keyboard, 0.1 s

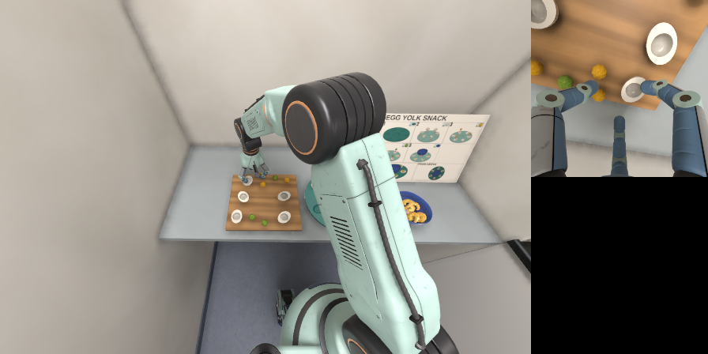R -52 609 449, 0 100 1, -97 0 25, 64, tips 0 -40 147, 35 20 147, -35 20 147. Base. Head 0 54. Camera 642, 0 81 58, 100 0 0

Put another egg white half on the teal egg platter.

> a8
